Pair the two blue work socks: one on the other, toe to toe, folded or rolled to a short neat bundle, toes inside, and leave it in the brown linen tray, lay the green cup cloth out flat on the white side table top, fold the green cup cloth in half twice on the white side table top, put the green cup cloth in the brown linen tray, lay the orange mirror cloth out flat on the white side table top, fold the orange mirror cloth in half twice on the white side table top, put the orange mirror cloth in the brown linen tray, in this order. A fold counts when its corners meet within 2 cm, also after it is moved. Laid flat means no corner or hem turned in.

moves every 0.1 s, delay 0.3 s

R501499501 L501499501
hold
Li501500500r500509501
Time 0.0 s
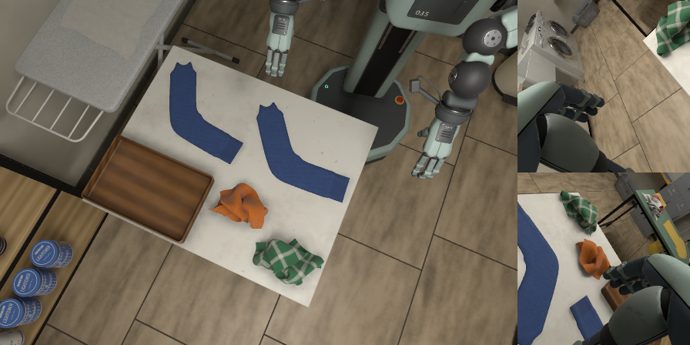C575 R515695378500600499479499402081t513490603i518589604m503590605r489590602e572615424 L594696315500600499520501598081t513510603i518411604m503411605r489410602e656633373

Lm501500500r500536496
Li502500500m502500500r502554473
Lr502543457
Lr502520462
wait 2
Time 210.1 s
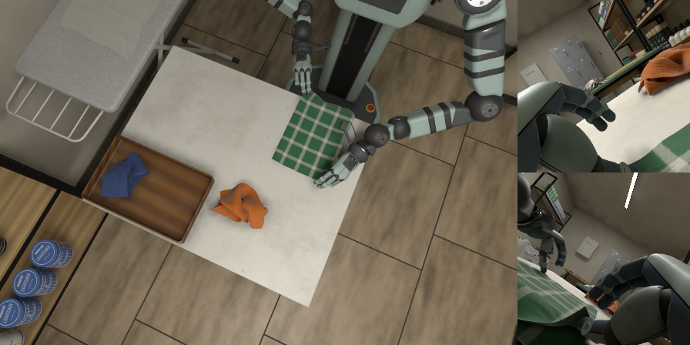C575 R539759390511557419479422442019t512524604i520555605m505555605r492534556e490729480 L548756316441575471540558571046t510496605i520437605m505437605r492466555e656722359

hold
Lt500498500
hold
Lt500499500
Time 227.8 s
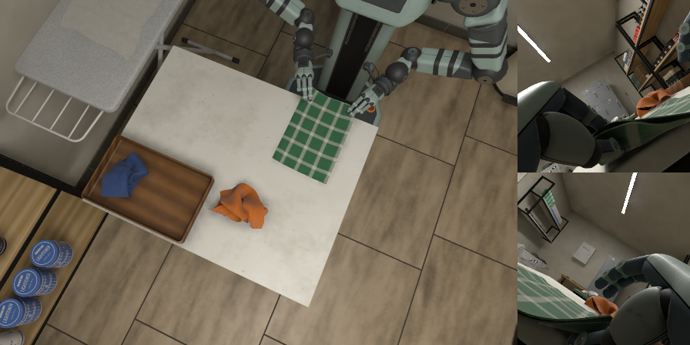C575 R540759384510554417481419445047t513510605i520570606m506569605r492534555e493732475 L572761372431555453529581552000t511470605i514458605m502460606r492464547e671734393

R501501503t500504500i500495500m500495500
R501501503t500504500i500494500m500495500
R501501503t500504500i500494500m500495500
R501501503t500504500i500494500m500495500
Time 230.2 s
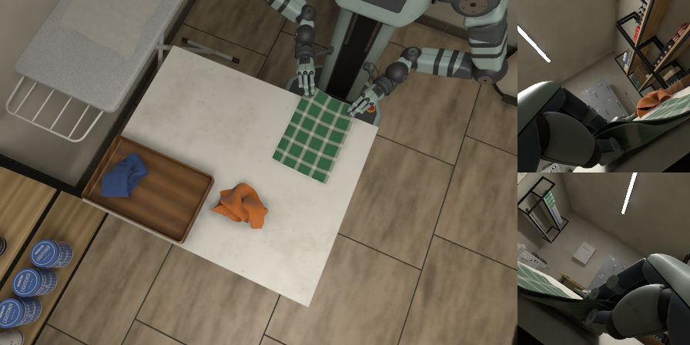C575 R541760387510554417481419445000t512530606i521540605m504543606r492534552e493732477 L572761372431555453529581552000t511470605i514458605m502460606r492464547e671734393

R495492490514498495500r500500498 L496489488512510492500
R493484485515496496500r500501498e480486494 L493482485512509491500
R491476481515495497500 L490475481512508490500
R490472479516495497500r500501499 L488472478512507489500e506474469
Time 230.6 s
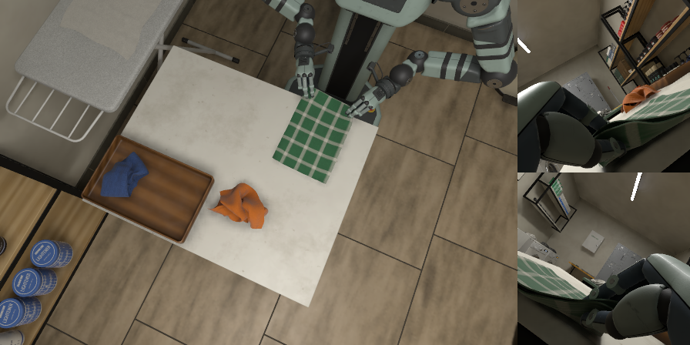C575 R540759385515565425477429434000t512530606i521540605m504543606r492534549e489729475 L571760370431565468541571558000t510470605i514458605m502460606r492464547e675728385

R489474477518496498500r500501499 L488474477512505487500
R490479478518497499500 L488479479511503485500
R492485482516499500500r500501499 L490485482509501486500
R494490486514500501500 L492490485508500488500
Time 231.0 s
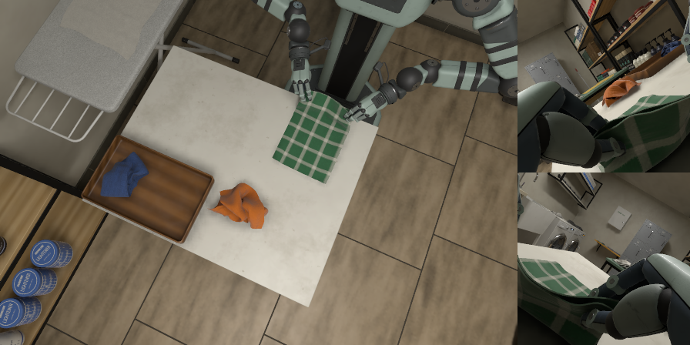C575 R537749376522580444480447417000t512530606i521540605m504543606r492535548e479722468 L567750361441580487556552564000t510470605i514458605m502460606r492464547e677717372

R495492488513501501500 L493493488507499490500
R496494490510501500500 L495495490505499491500e483472470
R497497492508501500500 L496497492505499493500e481473473
R497499494508501500500e488464461 L497498493505499493500e480474475
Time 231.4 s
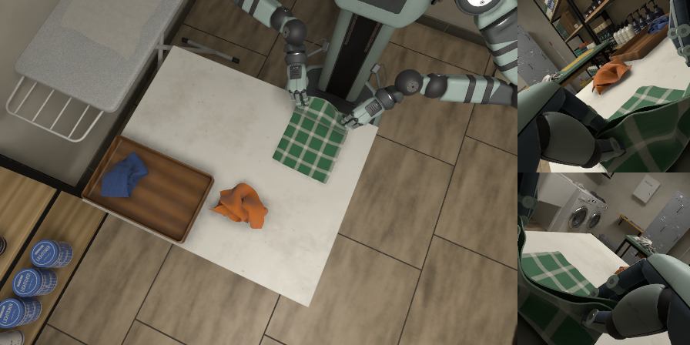C575 R534744370523590462481466408000t512530606i521540605m504543606r492536547e470712456 L563745354456590497564534569000t511470605i514458605m502460606r492464547e672706358

R496499494508501500500e492464456 L496498494505500493500e478477478
R493498492509502500500e498465455 L496498492505500493500e474476478
R492499488513502499500e504465450 L494500487508499490500
R490499482517503499500e509466450 L491500481511498487500
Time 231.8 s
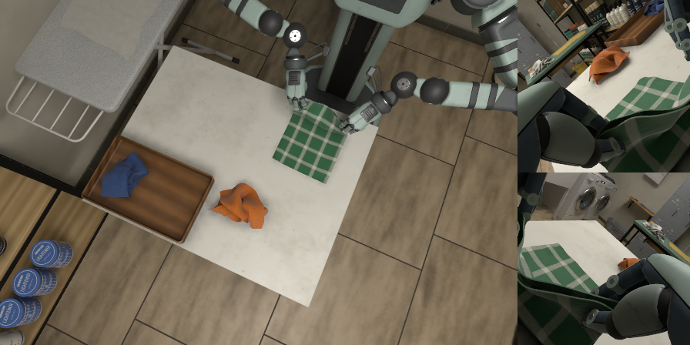C575 R532743366522593471480476405000t512530606i521540605m504543606r492536547e464698441 L562744351465594502566523572000t511470605i514458605m502460606r492464547e664696348

R488502479520504498500e510473460 L490501477513497485500
R489504480520504496500 L490503478514496486500
R490505481519504495500 L490505479515495487500
R490507481518504495500 L490508480515495488500
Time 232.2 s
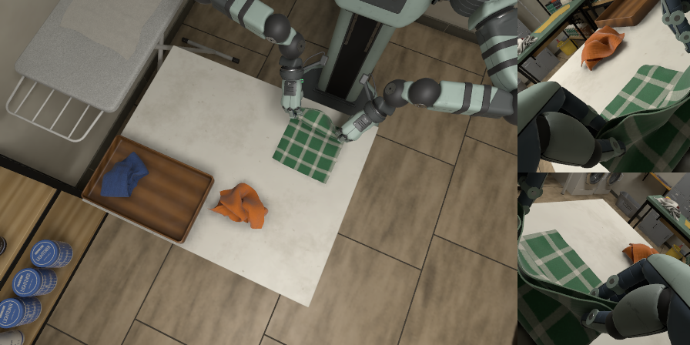C575 R528743359523597491476497403000t512530606i521540605m504543606r492536547e467685423 L559744343480597515566502575000t511470605i514458605m502459606r492464547e650686340

R491511481518505495500 L490511480514495488500
R491514481518505495500 L490514480514495488500
R491517481517506494500 L491517480515494489500
R491519483516507494500 L491519481514494490500e463507503
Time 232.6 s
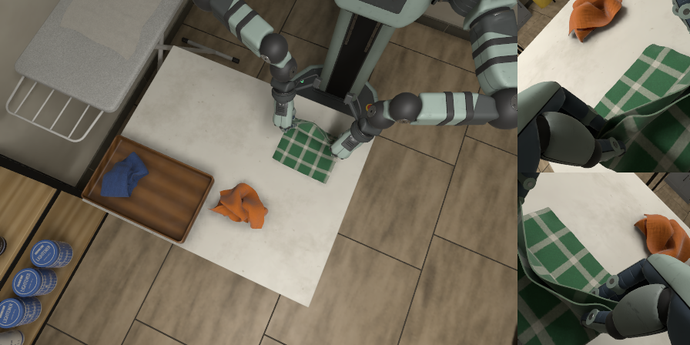C575 R524747352531594516471525408000t512530606i521540605m504543606r492536547e472681414 L554747335496594535558474577000t511470605i514458605m502459606r492464547e636682337

R492520485515507494500 L492520483512493492500
R493520487512507495500 L494520486511493493500
R495518490508506497500e518511484 L496518488508494495500e469500506
R496515494505505498500 L497515491504495497500
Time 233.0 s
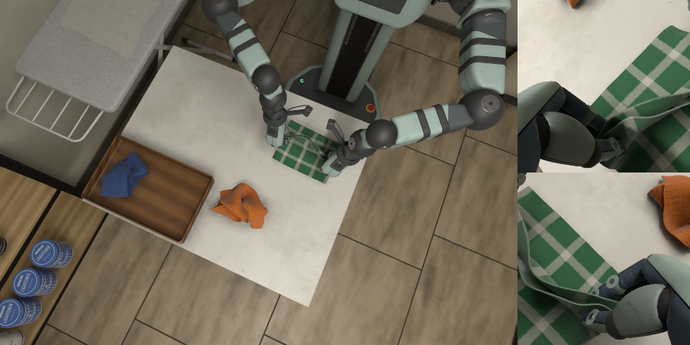C575 R521754345541584535466549420000t512530606i521540605m504543606r492536547e479683404 L551755327505584554546450574000t511470605i514457605m502459606r492464547e620683337

R498509498502503499500 L499508495501496499500
hold
hold
hold
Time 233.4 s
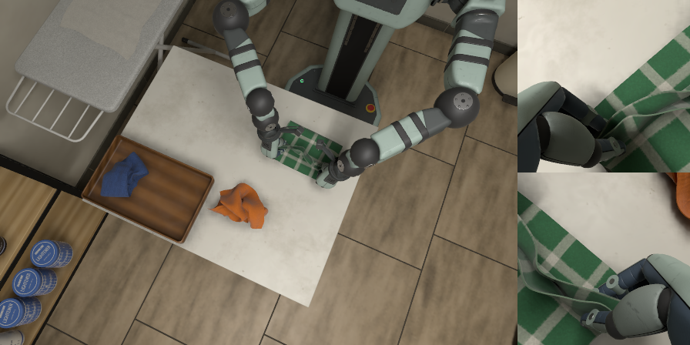C575 R519760341547579539463558427000t512530606i521540605m504543606r492536547e484686400 L549761323505579561538442572000t511470605i514457605m502459606r492464547e612684339

hold
hold
hold
hold
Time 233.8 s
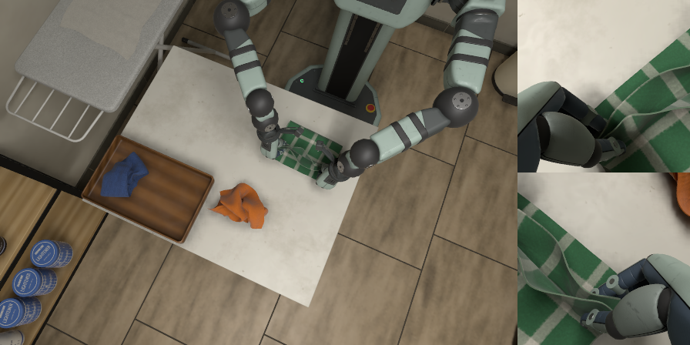C575 R519760341547579538463557427000t512530606i521540605m504543606r492536547e484686400 L549761323504579561538442573000t511470605i514457605m502459606r492464547e612684339

R501499501
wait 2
R499500496 L500501499
R497501493 L499501496
R498501494 L499501497
hold
R501499501
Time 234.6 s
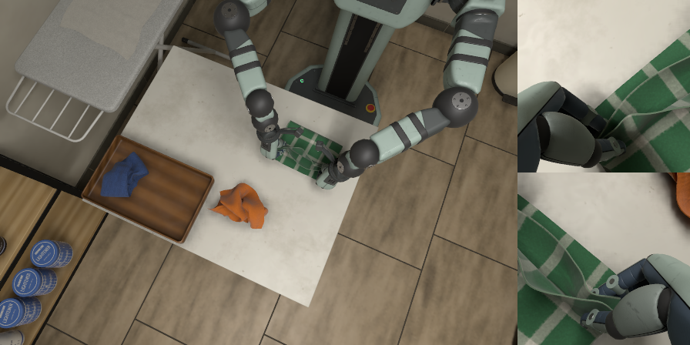C575 R518761340547579538463557427000t512530606i521540605m504543606r492536547e486686398 L549762323504579561538442572000t511470605i514457605m502459606r492464547e610684339

hold
L501499501
hold
hold
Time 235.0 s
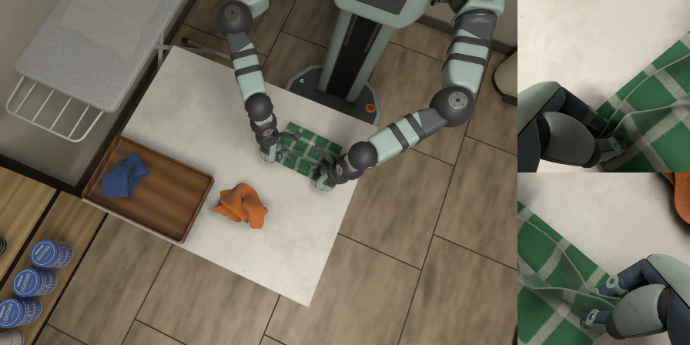C575 R518761339547580538463557427000t512530606i521540605m504543606r492536547e486686398 L548762322504579561538442572000t511470605i514457605m502459606r492464547e610684339

R501499502
hold
hold
hold
R502498502t503521492i497493497m500491495 L501498502t503480493i503511496m502508495
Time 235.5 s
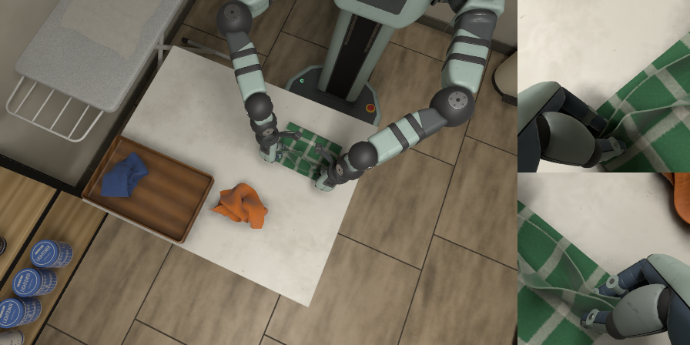C575 R518761339547580538463557427000t512530606i521540605m504543606r492536547e486686398 L548762322504579561538442573000t511470605i514457605m502459606r492464547e610684339

R503497504t502510496i499501500m501500498r500499503 L502497504t503491496i505504498m503500497r500502503
R502497504t501498498i500511500m502509499r500498507 L503497504t501503499i503494500m503490500r500502506
R501498504t500493499i499514501m502513500r500499506 L503498504t500507499i501488500m503485500r500501506
R502498503t500491500i499514500m501512500r500499505 L502498504t499508500i500486500m502487500r500500505
R502498503i499508500m500506500 L501498504t500506500i501491500m501493500r500501503
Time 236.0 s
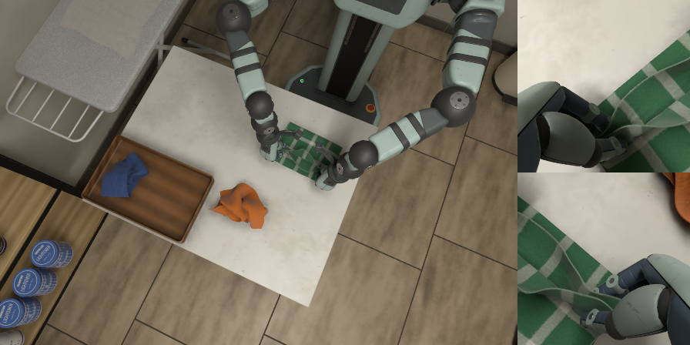C575 R519760340547580538463557427001t513531605i521543605m505545605r492535550e485686399 L549761323504579561538442573002t513470605i520456605m504456605r492465550e611684339

R501498503t500498500i499503500 L501498503t500502500i500497500r500501502
R501498503r500500501 L502498502m500499500
Ri500499500
hold
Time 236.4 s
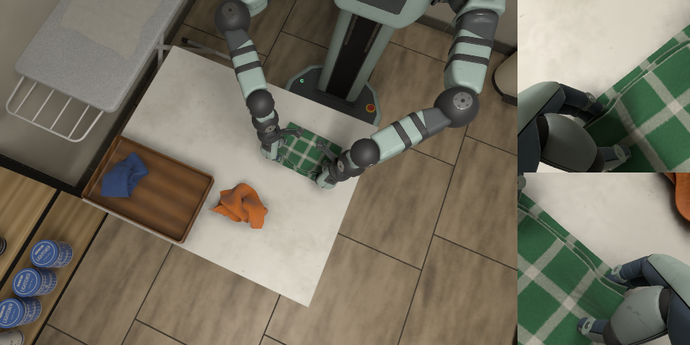C575 R519760341547580538463557427021t512523604i520556605m505556605r492534555e485686399 L549761324504579561538442573021t512477604i520444605m505444605r492466555e612684339

Lm500501500
hold
R500499500 L500499501
R498499496 L498499496
R496498492 L496499491
R495498490 L495498489
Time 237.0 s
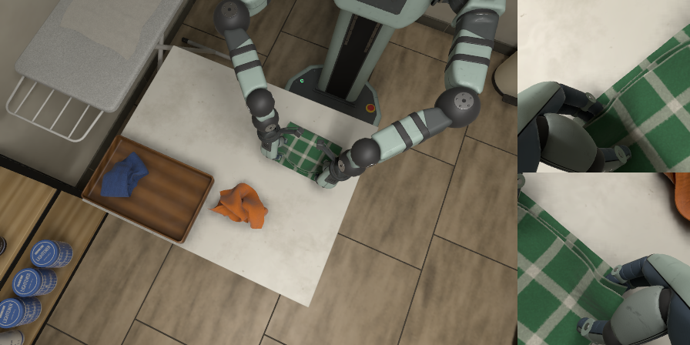C575 R519759341547580538463557427020t512523604i520555605m505556605r492534555e485686399 L549760324504579561538442573020t513477604i520444606m505445605r492466556e612684339

R495498490e510492491 L495498491
R497498494 L497498495
hold
hold
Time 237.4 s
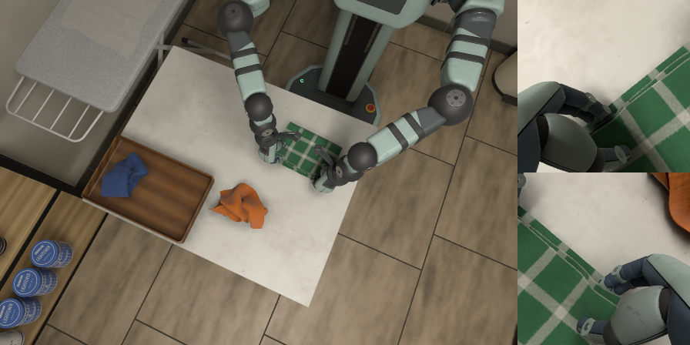C575 R517759337547579538463557427020t512523604i520555605m505556605r492534555e487684397 L547760319504579561538442572020t513477604i520444606m505445605r492466556e607683340

hold
hold
hold
R497497495t500496500i500504500m500503500 L498497495t500503500i500497500m500496500
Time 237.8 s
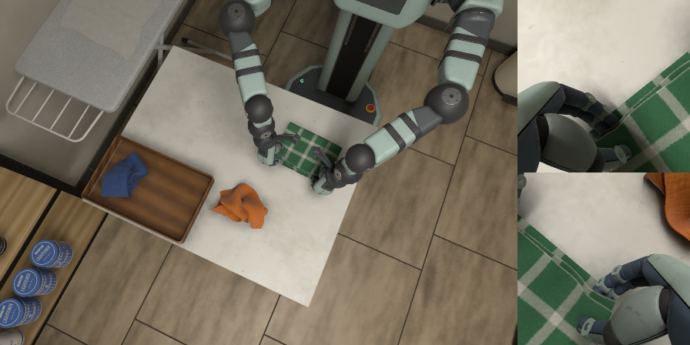C575 R517759336547580538463557427020t512523604i520555605m505556605r492534555e488683396 L547760319504579561538442573020t513477604i520444606m505445605r492466556e606683341

R495492490t500493500i500507500m500506500 L495492490t500507500i500494500m500493500
R496481491499500501500m500506500 L496480492499500501500i500494500
R499473497497500502500e497482500 L499473499497500502500
R503475505491500503500e481484513 L504475506492500505500
R506482511487499505500e474493522 L508483511488500507500e545501488
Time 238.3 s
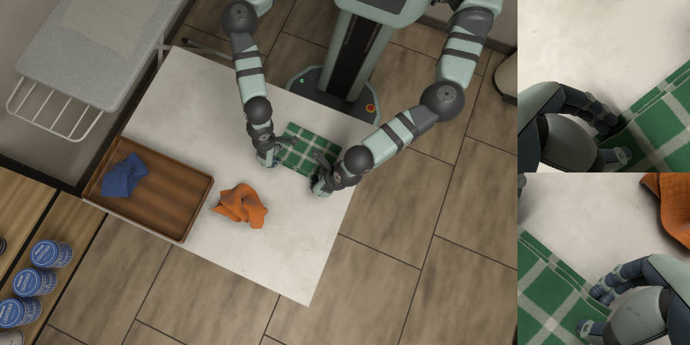C575 R515757333547580538463557427029t512519604i520560605m505560605r492534555e490680394 L545758316504579561537442573029t512481605i520440606m505440605r492466556e602680342

R508489514484499506500 L508489514486500510500e549511491
R509496515483499506500 L508496516485500510500e546514495
R509497514482499506500 L508496516484499511500
R509499515482498506500 L508499517485500511500
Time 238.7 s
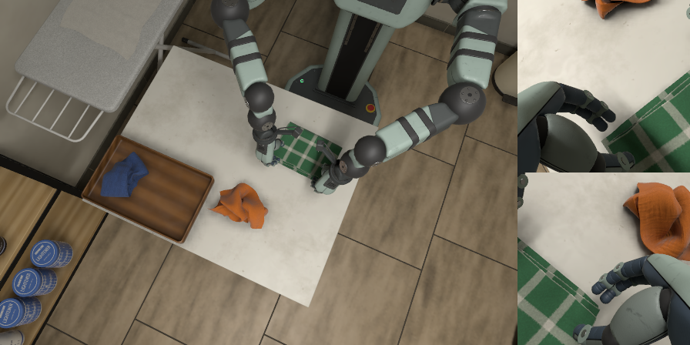C575 R516748334542587527460544420034t512516604i520562605m505563605r492534555e480676402 L546749318498586550542455579034t512484604i520438606m505438605r492466556e619680337

R510499515482498506500 L508499517485500511500
R510499515482498506500 L509499518485500511500
R509499515482498505500 L508499517485501511500
R509500515481497505500 L508500517484501511500
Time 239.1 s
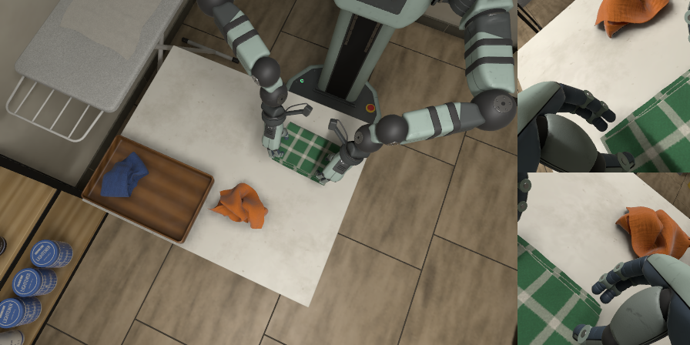C575 R519748340533594504459518411034t512516604i520562605m505563605r492534555e472679412 L549749323483594529546481587034t512484604i520438606m505438605r492466556e636683337

R509500515481497505500 L508500516484501511500
R509500515482497505500 L508499516485501511500
R509500513484498504500e493524527 L507499514487501510500e528523514
R508499511487498503500e496526523 L505499512489500509500e522525515
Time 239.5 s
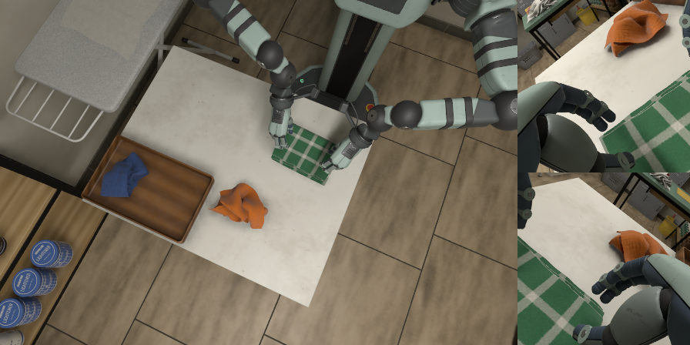C575 R523747344526594480462491408034t512516604i520562605m505563605r492534555e468684421 L552748329468595508548509587034t512484604i520438606m505438605r492466556e648689339

R506499509488498503500e500526518 L505499510490500508500e516524514
R505499508487498503500e505528511 L505499509490501508500e510525514
R505500510487498503500e509531507 L505500509489501508500e505528514
R505500511486498503500 L507500510488500509500e499529513
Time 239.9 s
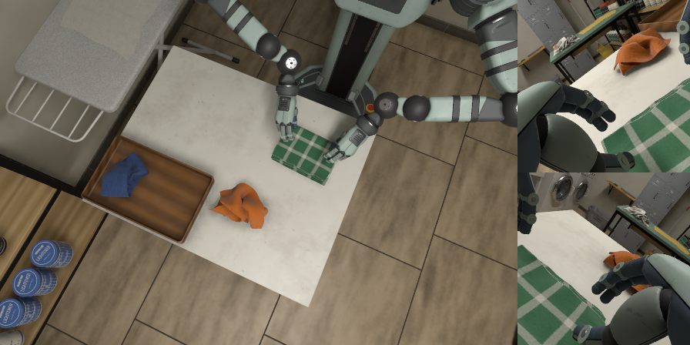C575 R526747349522590461466470411034t512516604i520562605m505563605r492534555e466694431 L554748334457590492546530583034t512484604i520438606m505438605r492466556e657698345

R505500511484498504500 L507499511487500510500e494526511
R506500510484498504500 L507499511486501510500e494523511
R503499507489499503500 L505499507490500506500
R502499503
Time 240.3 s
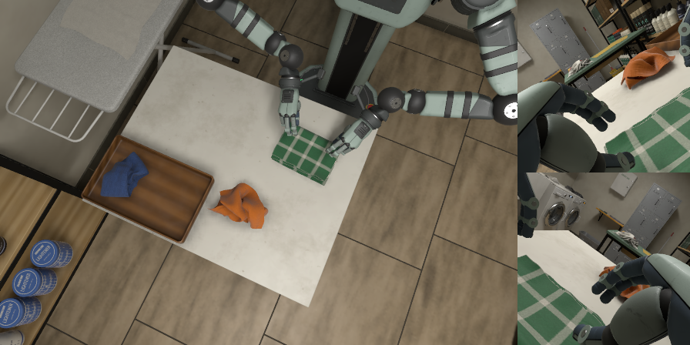C575 R528748353519582446470453417034t512516604i520562605m505563605r492534555e470706434 L556749338447582480543547577034t512484604i520438606m505438605r492466556e658709351

hold
R500500500499500500500
hold
hold
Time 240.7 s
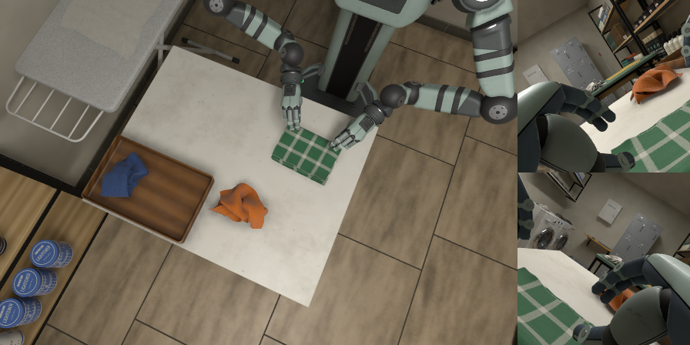C575 R529747355517575437474442423034t512516604i520562605m505563605r492534555e472711435 L558748340441576471540558571034t512484604i520438606m505438605r492466556e657713353

R501499501
hold
R499501498 L498502498
R494505492e499497500 L494506491
R490509486 L490509485
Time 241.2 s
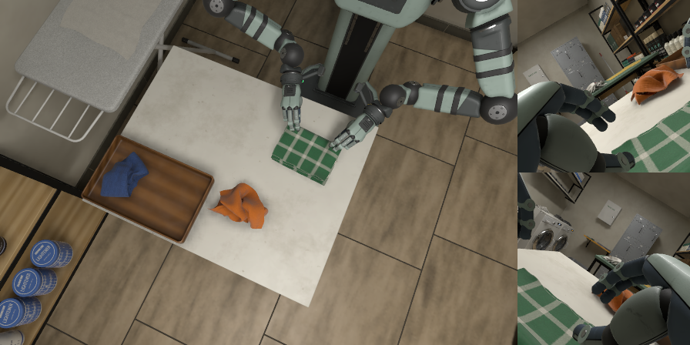C575 R529748355517575436474441424034t512516604i520562605m505563605r492534555e472711435 L558748340441576471540558571034t512484604i520438606m505438605r492466556e657713353

R488512482 L488511481
R488513482 L488513482
R492512488 L492512487
R496510494 L495511494
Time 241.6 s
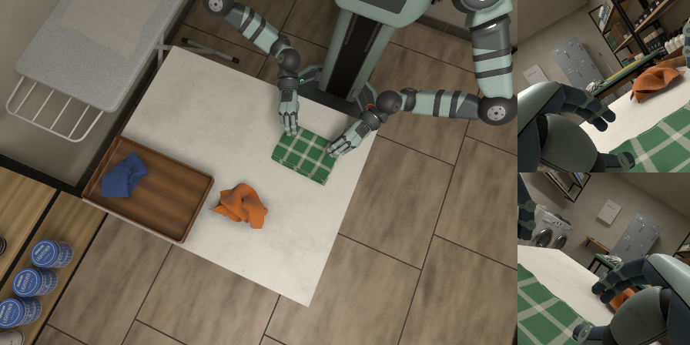C575 R525751349517575436474441424034t512516604i520562605m505563605r492534555e471709434 L554752334441576471540558571034t512484604i520438606m505438605r492466556e654712351

R499510498 L499510498499500500500
R501511500 L500510501
R501511501 L501511501
R500508501 L501509501
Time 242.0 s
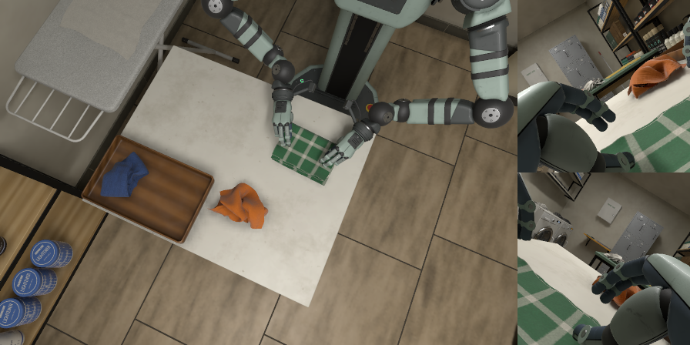C575 R523756345518575436474441424034t512516604i520562605m505563605r492534555e472709432 L551757330441575471540558571034t512484604i520438606m505438605r492466556e651712350

R500504501
hold
hold
Rt500498500
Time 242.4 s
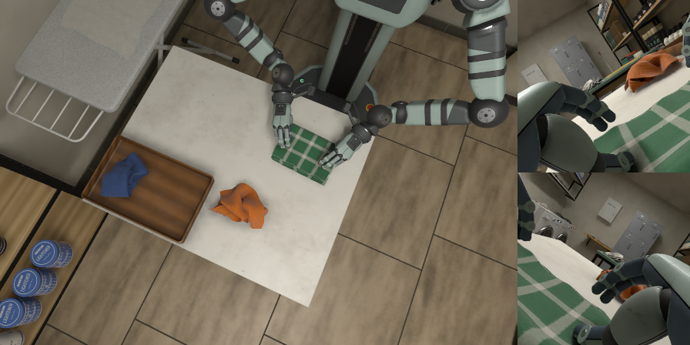C575 R523759345518575436474441424033t513517604i520562605m505563605r492534555e473711432 L551760330441575471540558571033t513483604i520438606m505438605r492466556e650714351

hold
R501500501t499497501 L500500501t500502500
R503501506t499496501 L503501506
R506502512 L506501513
R509502518 L509501519e506508508
R511501522t499494501 L511501522t499504501e507510510
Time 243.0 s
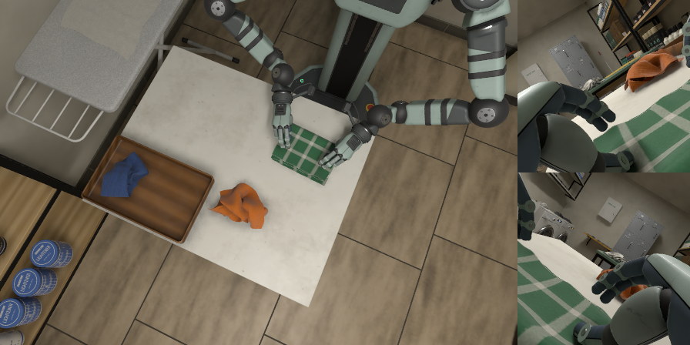C575 R523759346518575436473441424032t513518604i520562605m505563605r492534555e473711432 L552761331441575471540558571032t513483604i520438606m505438605r492466556e651714351

R511501524t499493501 L512500523
R511501523t499492500 L512500524
R511501523t499492500e505512512 L512501524t499505501
R512501523t499491500e506515516 L511501524
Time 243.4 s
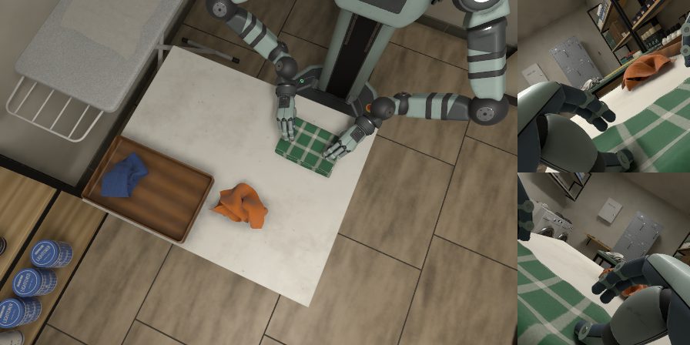C575 R527760354518575436473441424031t513519605i520562605m505563605r492534555e474714435 L556761339441575471540558571032t513482604i520438606m505438605r492466556e653718354

R511501523e507515519 L511500524t499506500e508512515
R511501523e507515521 L511500524t499507500e511514519
R511501523t499491501e508514523 L512501524e513514521
R511501523e508513523 L512501524t499506500e513513522
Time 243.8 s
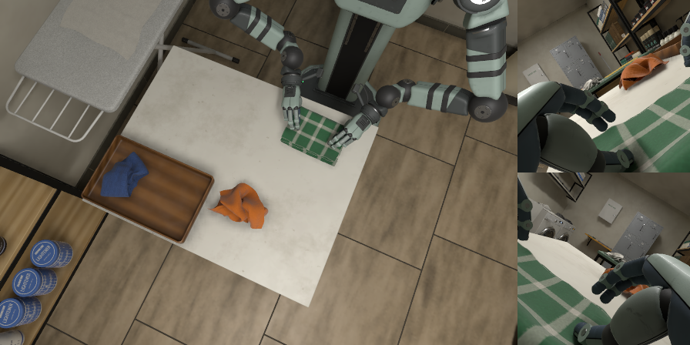C575 R531760363518575436473441424032t513518604i520562605m505563605r492534555e476719441 L560761349441575471540558571032t513482605i520438606m505438605r492466556e656722359

R510501522e509512523 L511501522t499507500e513511523
R509502519t498491501e508510521 L510501519e512509521
R506502512e506506514 L506501513e507506514
hold
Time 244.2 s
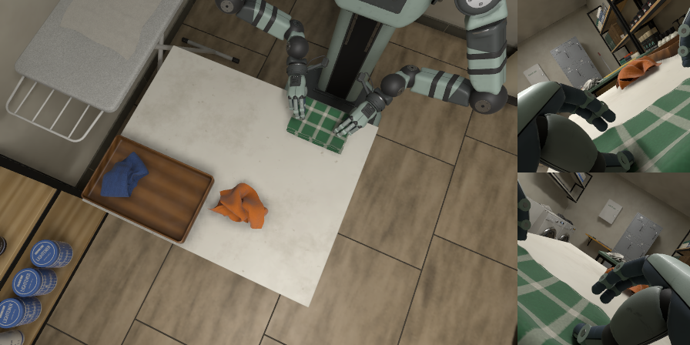C575 R535760371517575436473441424033t513517604i520562605m505563605r492534555e479725450 L565761358441575471540558571033t513483604i520438606m505438605r492466556e661727368

R501502502 Lt499507501
Rt498491500 L500501500
R500501502 L500500501
R500492501e499500504 L500491501e503500503
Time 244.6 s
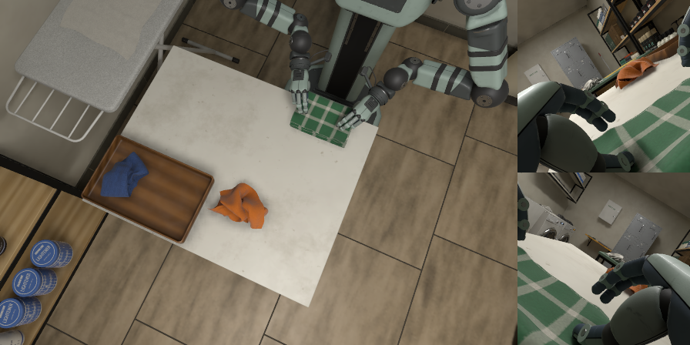C575 R537759374517575436473441424033t513517605i520562605m505563605r492534555e481726454 L566761361441575471540558571034t513484604i520438606m505438605r492466556e663728372

R501481501t499491500e499500510 L500480501e507501507
R505477511t499495500e504503520 L505477510t499501500e511504517
R510481523t501504500e511507530 L511482523t500496500e515508529
R516489535t501507500e517509541 L516490535t500495500e519509542
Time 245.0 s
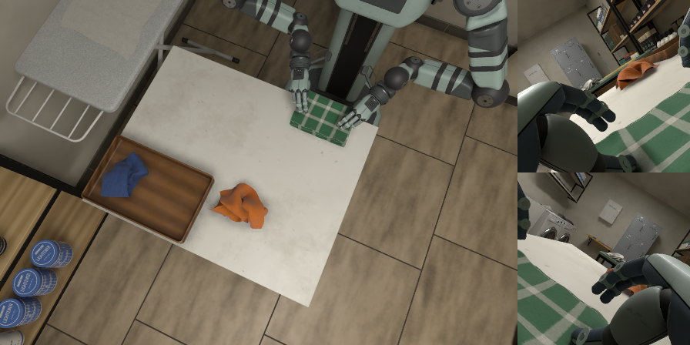C575 R537756374517575436473441424040t511510605i520562605m505563605r492534555e480726456 L566757361441576471540558571039t512489605i520438606m505438605r492466556e665728373

R518498540498500501500e520507544 L518498540498499501500e519507546
R515511535493500503500e517504533 L515511534493499504500e513504535
R511523524487500504500e515505521 L510522523488499507500e507503525
R506527513484500505500e516507515 L506527513486500508500e502504521
